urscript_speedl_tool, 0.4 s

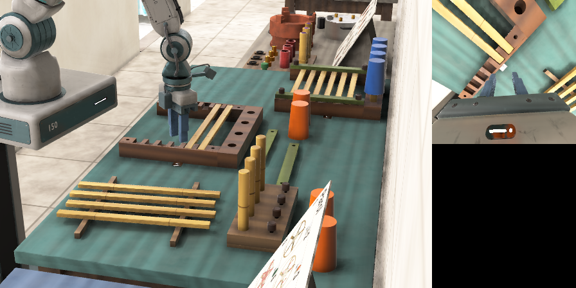R -92 677 1634, 0 100 0, 54 0 -84, 36. Base. Camera 1542, 0 40 92, 100 0 0

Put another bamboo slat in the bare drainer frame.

speedl(in_tool([-0.130, 0.105, 0.009, -0.01, -0.01, 0.67]), a=5)
rq_move(172)
set_base([0.000, 0.000, 0.000])
